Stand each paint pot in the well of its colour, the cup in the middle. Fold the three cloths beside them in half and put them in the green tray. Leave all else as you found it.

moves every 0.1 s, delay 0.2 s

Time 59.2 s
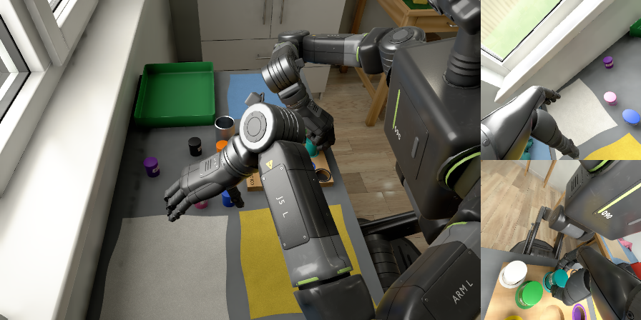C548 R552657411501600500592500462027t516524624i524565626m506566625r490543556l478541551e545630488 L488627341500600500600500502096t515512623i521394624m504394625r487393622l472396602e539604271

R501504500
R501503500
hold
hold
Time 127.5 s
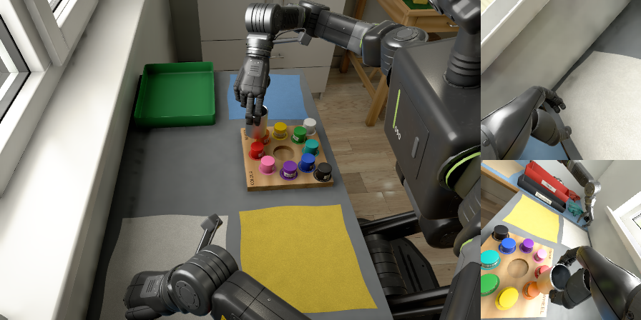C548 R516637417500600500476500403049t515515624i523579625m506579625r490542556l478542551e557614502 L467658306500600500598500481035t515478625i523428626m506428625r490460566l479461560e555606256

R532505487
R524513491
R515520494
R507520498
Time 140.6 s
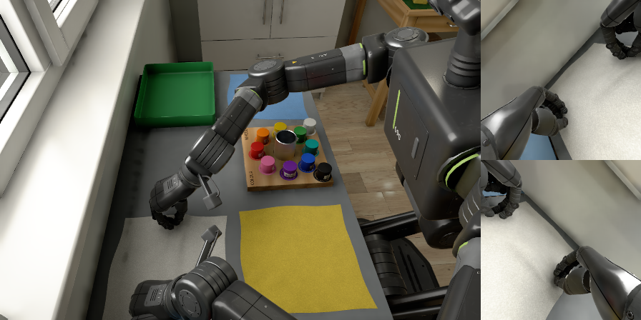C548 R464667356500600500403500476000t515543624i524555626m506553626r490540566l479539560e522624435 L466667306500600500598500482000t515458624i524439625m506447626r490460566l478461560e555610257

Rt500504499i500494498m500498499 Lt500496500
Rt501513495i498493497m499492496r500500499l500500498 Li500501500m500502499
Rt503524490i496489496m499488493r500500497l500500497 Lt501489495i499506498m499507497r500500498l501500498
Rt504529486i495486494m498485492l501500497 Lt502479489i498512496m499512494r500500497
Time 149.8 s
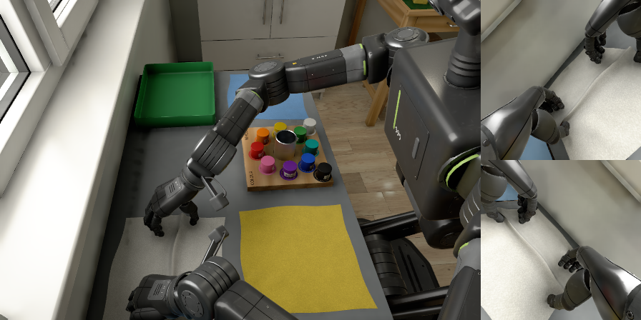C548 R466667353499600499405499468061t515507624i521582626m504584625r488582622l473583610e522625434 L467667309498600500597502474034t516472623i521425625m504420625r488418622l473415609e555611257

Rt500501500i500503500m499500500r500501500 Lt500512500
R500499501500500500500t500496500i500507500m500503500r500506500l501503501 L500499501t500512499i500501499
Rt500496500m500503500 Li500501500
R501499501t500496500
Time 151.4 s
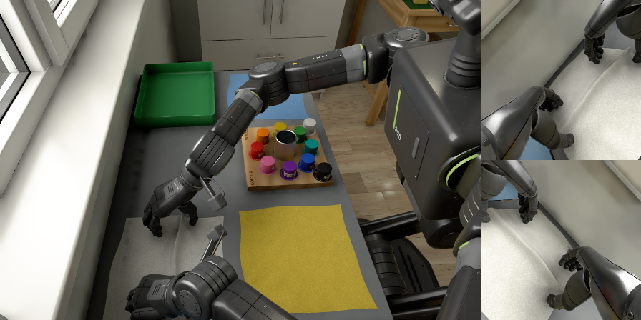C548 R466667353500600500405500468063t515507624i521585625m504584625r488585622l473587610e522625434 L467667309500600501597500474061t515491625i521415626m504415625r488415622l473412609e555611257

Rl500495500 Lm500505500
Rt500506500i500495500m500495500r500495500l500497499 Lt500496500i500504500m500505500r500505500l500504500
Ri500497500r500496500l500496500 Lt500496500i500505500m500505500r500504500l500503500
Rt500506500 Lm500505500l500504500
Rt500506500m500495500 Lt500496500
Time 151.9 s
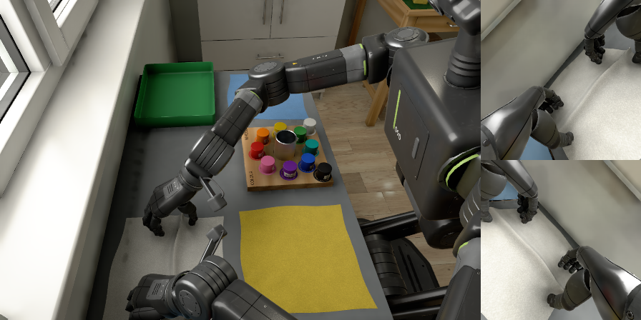C548 R465667353500600500405500467058t515508624i521579625m504582625r488580622l473583609e522625434 L467667309500600501597501474055t515489625i521419626m504417625r488420622l473417610e555611257

Rt500506500 Lt500499500m500501500r500501500l500503500
Rt500506500 Lt501487498i500507499m500504499r500504500l500504500
Rt500506500 Lt502476496i500512498m500507499
Lt502470493i500515497m500510498r500504500l500503500
Rt500508500i500497500m500498500r500496500l500496500 Lt500506501i500494501m500504500r500501500l500501500
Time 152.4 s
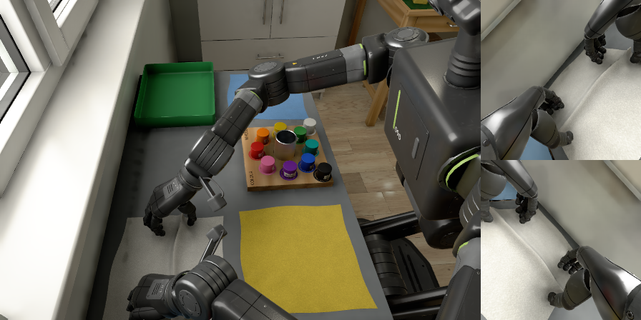C548 R465667353500600500405500467053t515511624i521577625m504580625r488577622l473580609e522625434 L467667309500600501597500474044t515482624i521427625m504419625r488425622l473423610e554611257

Rt501520498i500491499m500495499 Lr500496500l500496500
Rt502530494i500486498m500492499l500496500
Rt502529494i500487498m500492499r500497500l500496500 Lt499508501i501492501m500500501
Rt500492501i500508501m500502501r500504500l500503500 Lt499505501i501493501
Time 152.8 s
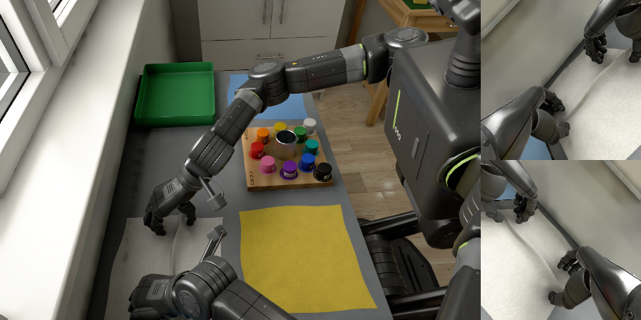C548 R466667353500600500405500467041t515518624i521571625m504576624r488574622l473576609e522625434 L467667309500600501597501474037t515478624i521428625m504423625r488425622l472422610e555611257

Ri500513502 Lt499505501i501493500
R501499501m500505502 L501499501500500500500t499505500i500494500
Rt499489501i500508501m500505501 Lt500505500
Rt499492501i500505500m500504501 Li500501500
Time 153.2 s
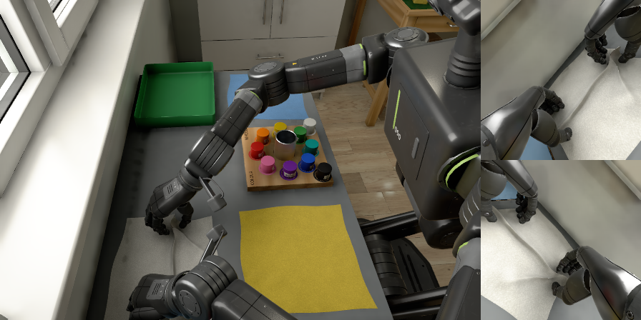C548 R465667353500600500405500468035t516524623i521573625m504575625r488577622l473578610e522625434 L467667309500600501597500474043t515481624i521421626m504424625r488423622l473421610e555611257

Rt499493501i500505500 Lt500503500i500503500
L501499501m500499500
Ri500500501 Lt500501500i500502500
Ri501500500l500501500 Lt500501500i499500500m500497500r500499500l500499500
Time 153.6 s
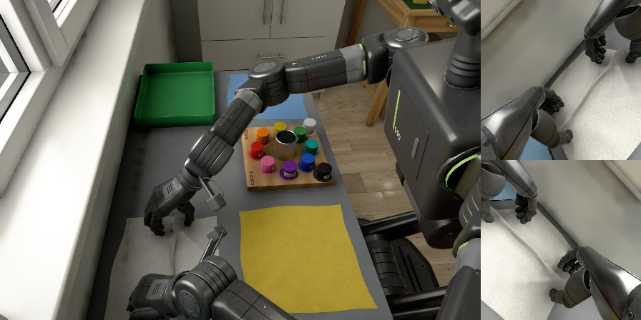C548 R465667353500600500405500468046t515517624i521579625m504577625r488578622l473579609e522625434 L467667309500600501597501474047t515485624i521421625m504424625r488423622l473421610e555611257

Ri500497500
R502502501499500501500t500496500i500499500m500503501r500501500l500502500 L501501501i500499500m500497501r500498500l500499500
R502503501t500494500i500501500m499505500r500503500l500503500 L501501501499500501500t500502500i500498500m500496500r500498500l500498500
R504503502t500496500i500500499m499503500r500501500l500501500 L502501500i500499500r500499500l500499500
R504503502t500491500i500504500m500506500r500504500l500504500 L503501500t500505500i500497500m500494500r500497500l500497500
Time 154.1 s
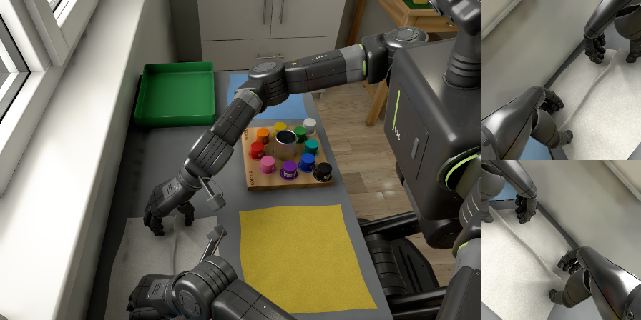C548 R465667353499600500405499468048t515515625i521578626m504578626r488578622l473580610e522625434 L467667309500600501597501474048t515486624i521422625m504422625r488422622l472420610e555611257

R505503502t500492500i500501500m500499500r500501500l500501500 Lt500504500i500499500m501500500r500499500l500499500
R505503502t500485499i500506500m501504499r500506500l500504500 L504501500t500508500i500496500m500498500r500496500l500496500
R506503502t500489500i500499500m501499500r499500500 Lt501507501i500499500m500502500r500499500l500499500
R506503502t500484499i500505500m501504499r500505500l500505500 L504501499t501511500i500496500m500497500r500496500l500496500
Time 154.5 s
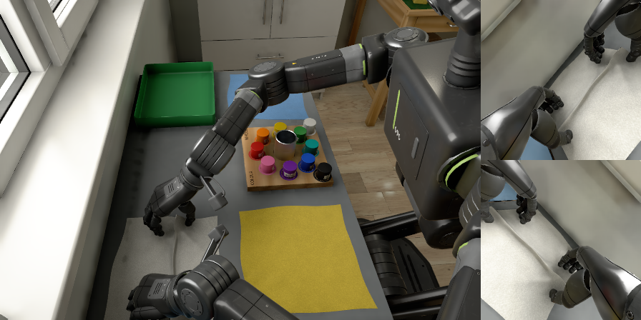C548 R466667353499600499405499468052t515515624i521581625m504583626r488581622l472583610e522626435 L467667309499600500597501474051t515485624i521420625m504418625r488419622l472417610e555611256

R506502502i500502500m500501500r500502500l501501500 L504501499t501508500i501500500m500501500r500500499l500499500
R506503503t500481499i500508500m500506500r500507500l501503499 L505501500t500512500i500495500m500496500r500495500l500496499
R505502503t500487499i500503500m500502500r500503500l500502500 L504501500t500508500i500499500m500499500r500499500l500498500
R505502503t500486498i500507500m500507500r500507500l500506498 L504501500t500512499i500495500m500495500r500495500l501499500
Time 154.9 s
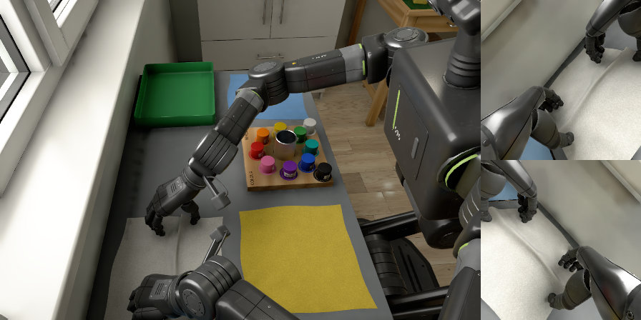C548 R467667354499600499405499468066t515504624i521585625m504587625r487586622l473588610e522626436 L468667309499600500597501474059t516491624i521417625m504417625r488417621l472413610e556611256

R505502502t500492499m499506500l499505498 L504501499l501499500
Rt500504501m499505501 Ll500498499
Rt500510502m499504501 Lt499499500m500498500
Rt500512502i500497500m500498500r500495500l500499501 Lt500491501i500503500m500502500r500504500l500504500
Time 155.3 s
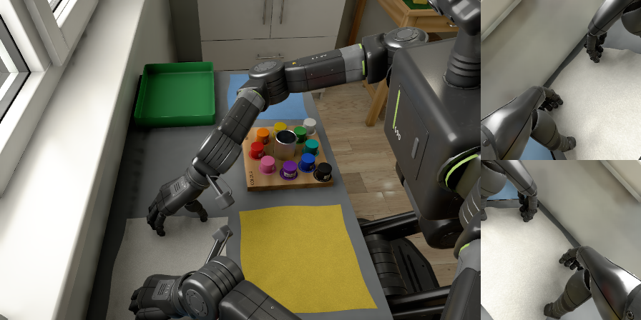C548 R469668354499600499405498468087t515490622i521591626m504592625r487592622l473591608e522626437 L469667309499600500597501474073t516500624i521412626m504413625r488412622l473411609e556611256

Rt501516502i500492500m500495500r500493500l500497501 Lt500482501i500508500m500505500r500506500l500504500
Rt501520501i500490500m500493500 Lt501475500i500511500m500507500l499502499
R500500501t501517501i500494500r500496500l500497500 L500499501t501479500m500507500r500504500l499500498
R500497501t501512500m500496500r500496500l500496500 L500497501t501486499i500505499m500506499r500506500l499503498
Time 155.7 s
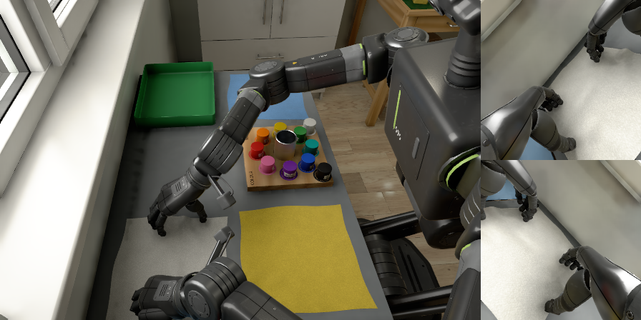C548 R469667354499600499405499468076t515498624i521587625m504591625r487588622l473589609e522626436 L470667308499600500597501474065t515496624i521417626m505414625r488416621l473417611e557611255

R499496501i500499500m500496500r500495500l500495500 L499495501t500507500i500493500m499497500r500497500l500495499
R500495501t500498499i500501500m500499500r500501500l500501500 L500493501i500493500r500496500l500493500
R501494501t499501500i500495500m500495500r500496500l500496500 Lt499501500i500501500m500500501r500504500l500504500
R501496500t499504500m500495500r500495500 L501496501500500500500t500487499i500509500m500505500r500509500l500511500
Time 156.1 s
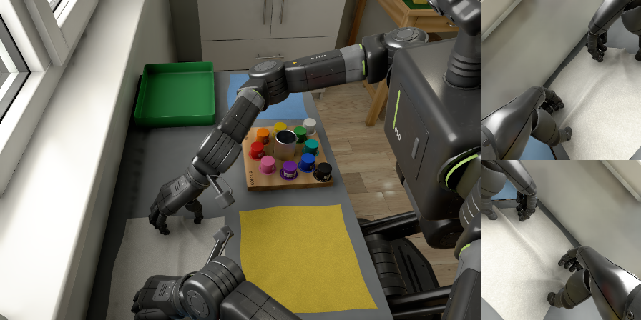C548 R469667354500600500405500468058t516511625i521583625m504585625r487583622l473584609e522626437 L469667308499600500597501474052t515486625i521419625m504418625r488418622l472415609e557610255

R499498499i500495500r500495500 L500498502t500498500i500502500m500502500r500502500l500501500
R498499499t500504500i500497500m500495500r500497500l500498500 L499499502t500499500i500501500m500504500r500501500l500500499
R498499499t500501500i500499500m500499500
R499499499t501509499i500495499m500498500 L500499501l500502500
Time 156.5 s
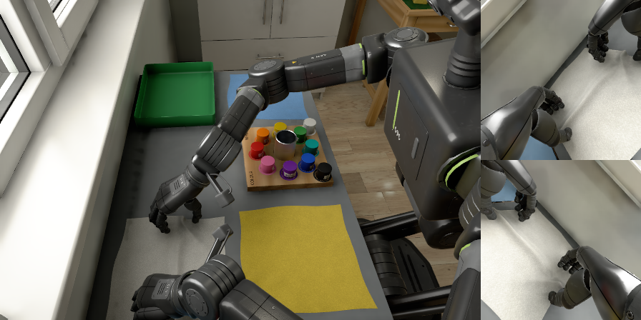C548 R468666354499600499405499468051t515513624i521579625m504580625r487579622l473581609e522626436 L469666308499600500597501474044t515481624i521424625m504420625r488423622l472421609e557610255

R499499499t500502500i500499500m500499500 L500499501i500501500
R498499500t500507499i500497500m500497500 L499499501
R498499500t500498500i500502500m500499500
R498499500t500498500 L500498502
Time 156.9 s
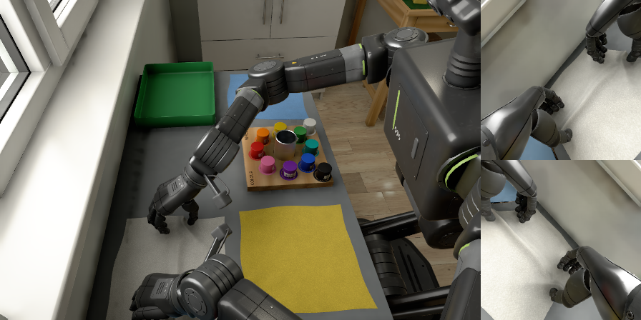C548 R467666353499600499405499468042t515519624i521575625m504578625r487578622l473580609e522625435 L469666309499600500597501474045t515483625i521423625m504423625r488423622l472420609e556610256

R499500500i500502500 L500499502
R500501500 L500501501
R501502500 L501503500
R501503501 L501503501
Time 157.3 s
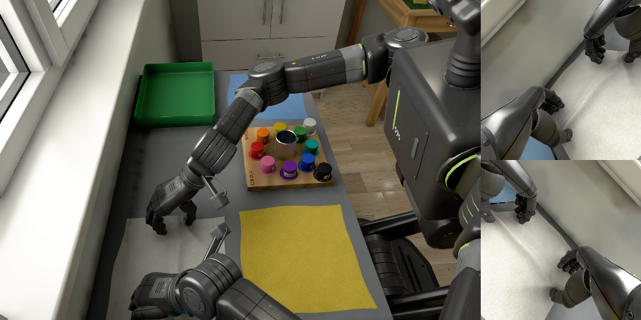C548 R466666353499600499405499468044t515517624i521577625m504577625r487578622l473580609e522625434 L468666309499600500597501474045t515483625i521423625m504423625r488423622l472420609e556610256

R501503501 L501502501
R501503501 L501502501
hold
hold
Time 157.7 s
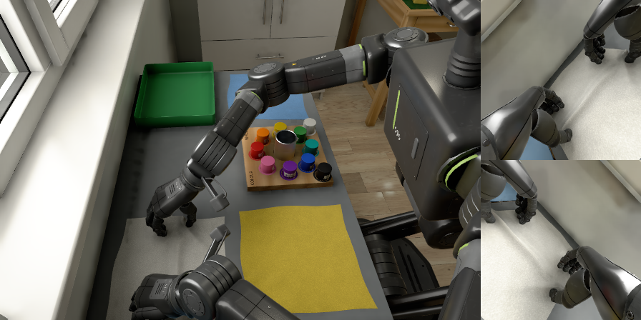C548 R466667353499600499405499468045t515517624i521577625m504577625r487578622l473580609e522626434 L468667309499600500597501474045t515483625i521423625m504423625r488423622l472420609e556611256

Lt500501500
Rt500499501
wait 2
Rr500499500l500501500 L501501501m500501500
R500503501t500503500i500499500r500494500l500495500 L500501501t500496500i500502500r500505500l500505500
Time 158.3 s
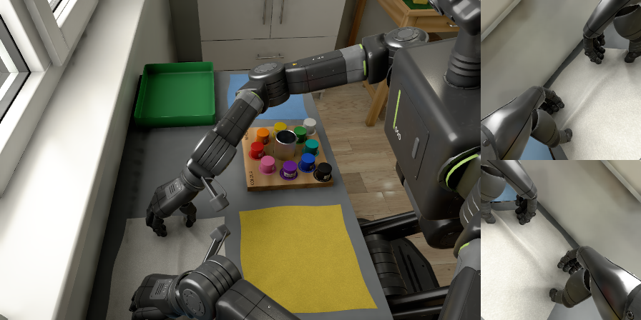C548 R466667353500600499405499468044t515517625i521577625m504577625r487577622l473580609e522626434 L468667309499600500597501474045t515483624i521423625m504423625r488423622l472420609e555611256

R499503501t501510499i500495500m500498500l500494500 L499501501t501485497i500508499m500504499r500506500l500506500
R498503500t500504500m500495500r500497500l500497500 L498501501t502474494i499513498m500507498
R497503500t500501500i500496500r500497500l500496500 L497501501t503471492i499514497m500508498r500503500l500504500
R496503500i500496500m500495500 L497500501t502481494i500513497m500508499r500504500l500505500
R496503500t501507499i500499500m500501500r500496500l500495500 L498500502t501489497i500510498m500507500r500506500l500506500
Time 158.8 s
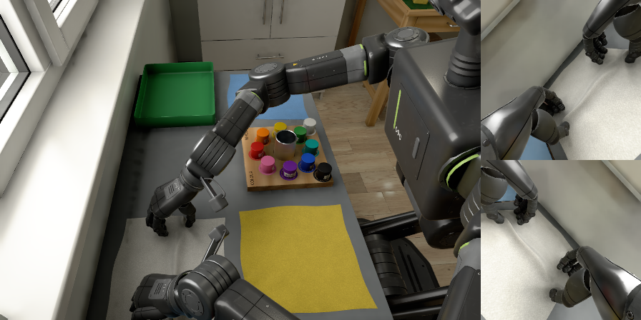C548 R466667352500600499405500468042t515515625i521572625m504573625r488572622l473575609e522626433 L467668309499600500597501474013t517460619i520434624m504430624r488429622l472426609e555611257

R497503501500500501500t501518497i500495499m500499499 L498499502i500507499m500507500r500506500l501506500
R497502501t500503499i500496500m500496500r500495500l500496500 L498499502t500496499i500505499m500506499r500506500l501505500
R497502500t500502500m500496501l500497500 L498499502t500496499i500506499m500506499r500505500l500505500
R497502500i500497501m500497501r500495500l500495500 L498499501t500495498i500507498r500505500l500505500
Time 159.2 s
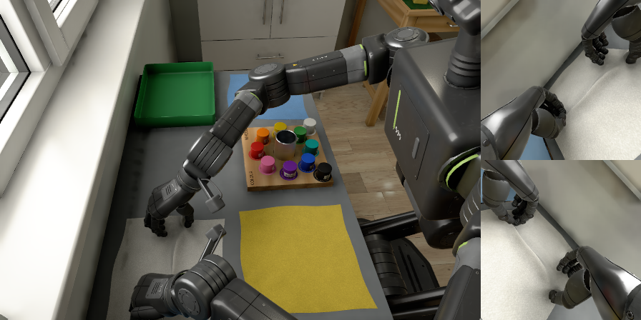C548 R464667352500600500405500467036t515518624i521567625m504570625r488567622l472569609e522625432 L466668310499600500597501474000t517452617i521442623m504437623r488436622l473434609e554611258

R497502500i500497500m500496500 L498498501t500493498i500507498m500504500r500504500
Ri500496500m500495500 L497499501t500494498r500503500l500503500
R499502501t501510499m500499499r500497500l500497500 L498499502t500497500i499505499r500503500l500502500
Rt502522497i500493498m500497499r500497500 Lt500501502i499504500m500500501l500503500
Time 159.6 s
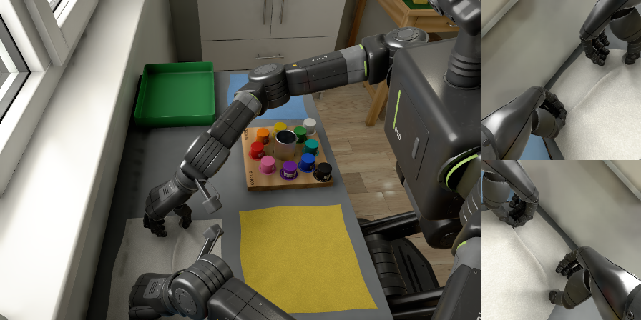C548 R463667352500600500405500467036t514512625i521563625m504564625r488563622l472565609e522625431 L465668310499600500597501474000t517451618i521443623m504443623r488441622l472439609e553611258

Rt503533493i499488496m500495498r500497500l500497500 Lt500504502i500502500m500499501r500502500
Rt503532492i499487495m500493498r500497500l500497500 Lt500505502i500501500m500499501r500502500l500503500
R500501501t502521493i499489497m500493498r500496500l500496500 Lt499506503r500502500
Rt501512496i500491498m500493499r500495500l500495500 Lt499506503i500499501m500499501r500502500
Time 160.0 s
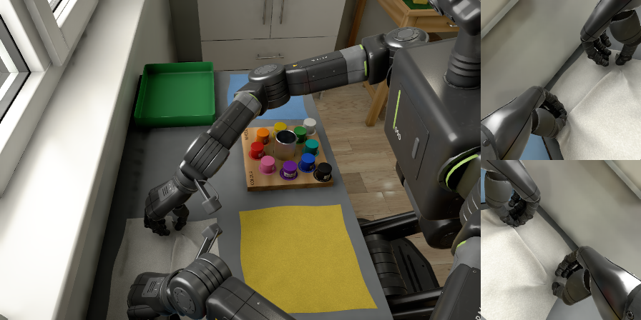C548 R463668352500600500405499467002t517539620i520553622m504560623r488559622l472561610e522625431 L464668310499600500597501474000t516455620i521444624m504442624r488444622l472442609e553611258

Ri500490497r500494500l500495500 Lt500505502i500498501
Rt500507498i500491497m500496500r500495500l501495500 Lt500504501l500501500
Rt500502500i500492498m500497500r500495500l501495500 Lr500501500
Rt499497502i500495500m500498501r500496500l500496500
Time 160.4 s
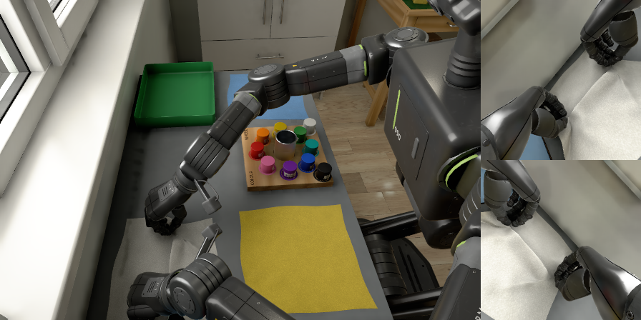C548 R463668352499600499405499467000t517544619i521551623m504554623r487553622l472555610e522625431 L465668310499600500597501474001t515460623i521444624m504442624r488446622l472444609e553611258

Rt499495503i500496500r500496499l500496500 Lt500503501i500498501
Rt499495502
Rt500496502i499498500m500499501r500498500 Lt500504501
hold
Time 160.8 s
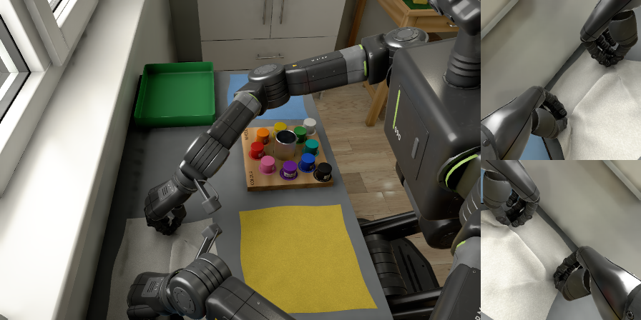C548 R463668352499600499405499468000t515539622i521550625m504552624r487548621l472550610e522625431 L465668310499600500597501474002t515461623i521444624m504442624r488446622l472444609e553611258

R501502501t500502500i499496499m500498500 Lt500499500i500499500m500501500
R500502500t501512496i499491496m501495498 L500500501t501489496i500504498m500503499
R499502500t503521491i499486494m501493497 L499500501t503480492i500509497m500505498
Rt503522491i499486494m501493497 Lt503478490i500511496m500506498
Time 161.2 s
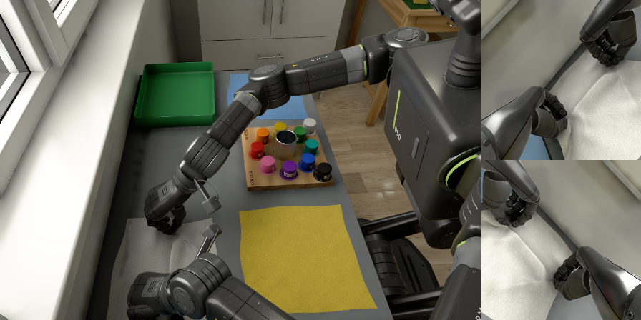C548 R462668352499600499405499467000t515539623i520548625m504551624r487547622l472549610e522625431 L465668310499600500597501474000t515459623i520445624m504443624r488446622l472444609e553611258

Rt504521491 Lt503483492
Rt504521491i499486493m500496498 Lt503484492i499511496r500501500l500501500
Rt504522490i498485493m500495498 Lm501503499r500502500l500502500
Lt503484492
Li499512495
Lm500504498
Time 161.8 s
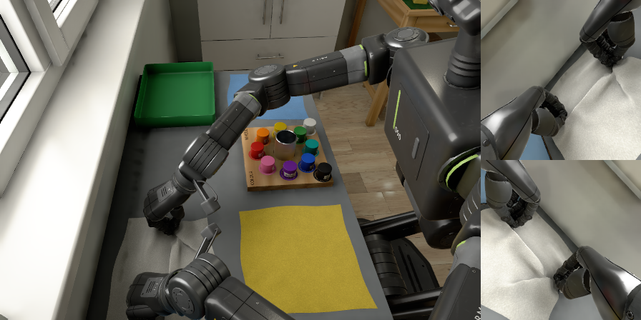C548 R462668351499600499405499467000t513542622i521547624m504547624r487547622l472549610e522625430 L464668310499600500597501474000t515452620i521446624m505447623r488448622l472446609e552611259

Rm501494498
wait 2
Rm500495497 Lt500506504i499501501m500501502r500505500l500505500
Lt500505504
R501501501 Lt501502503i500502501m500502502
R501499501 L501499501t501497500i500504500m500504500
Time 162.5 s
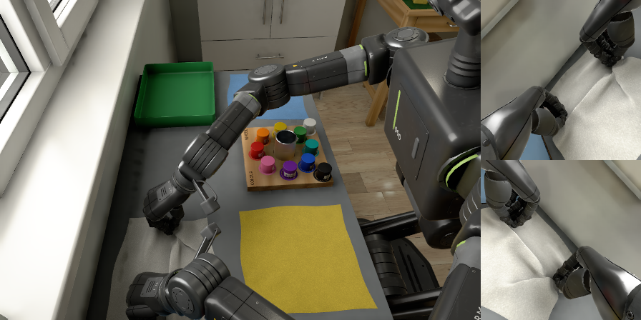C548 R462668351499600500405499467000t514542622i521547624m505546624r487547622l472549610e522625431 L464667310499600500597501474000t514456623i521447625m504448625r488451622l472449610e552611259

R501498501 L501497501t501496500i500505500m500505500
R501496501 L501496501i500506499
R501494501 L501494500t501490496i499507497m500503498
R501492501 L501492500t503478491i498512495m500506496
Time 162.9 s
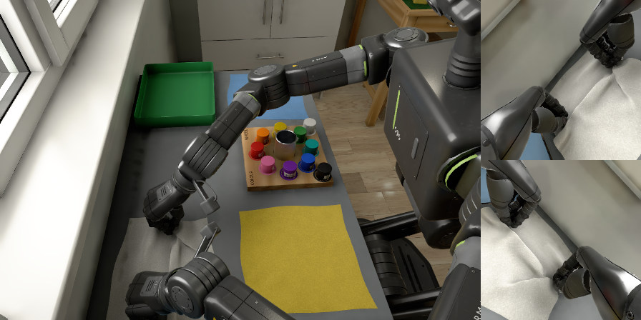C548 R462667351499600500405499468000t514542622i521547624m505546624r487547622l472549610e522625431 L464667310499600500597501474000t514458625i521448626m504451626r488453622l472451609e552611259

R501492501 L501492501t504469485i498517492m501509495
R501493501 L501493501t504471486
R501495501m500494497 L501494501
Lt505473487
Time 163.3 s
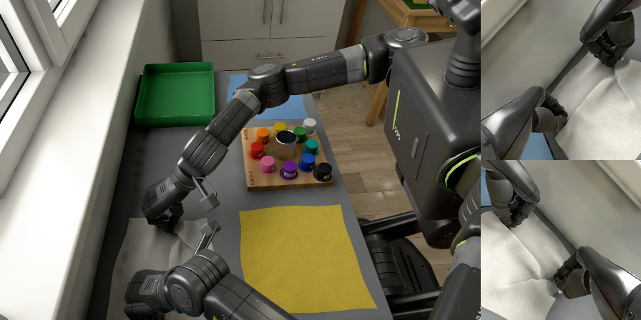C548 R462665352499600500405499468000t514542622i521547624m505546624r487547622l472549610e522624431 L464665310499600500597501474000t513454624i520448626m504451626r488453622l472451609e553611258

Ri499487494m500496497r500504500l500501500 Lt502498499i501505499m500501499r500496500l501497500
Rt505522490i499488494l500503500 L501499501m499500499l501496500
Lt501501499i501504499m499500499
Rt505521490i501487493m500496497 Li500503499
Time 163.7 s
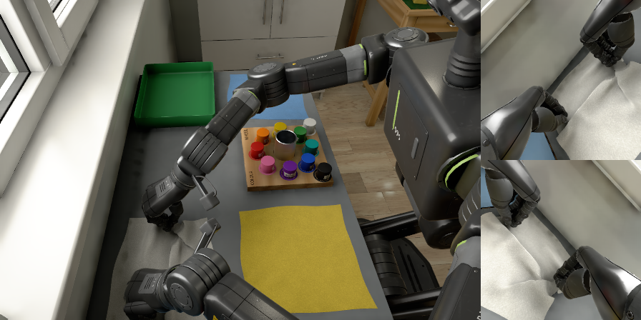C548 R462664352499600500405499467000t513543622i518549625m504547624r487550622l472550610e522624431 L464664310499600500597501474000t514456624i521447626m504450626r488450622l473449609e553610258

Rt504512495i503491496m500498499 Lt500500499i500502499
Rt502502499i502496499m500501500 Lt501498499i500502499
Rt501494501i500500501m500502501 Lt501496499i500503499
L501498501m501501500
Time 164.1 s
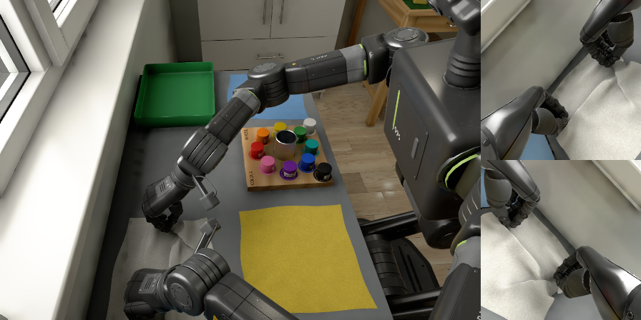C548 R462664352499600500405499467000t514544621i522550625m504548625r487551622l472552610e522624431 L464664310499600500597501474000t514457624i522448626m503450625r488449622l473447609e553610258

R501497501 L501497501
R501495501i501501500 L501495501
R502493501t501495501i501507502m500506501r500505500l499505501 L502494501t500503500i500497500m500495500r499494501l498495501
R503493500t501485502i501518503m500516501r499518501l498514501 L503494501t500518501i502483501m500484501r499486501l498484502
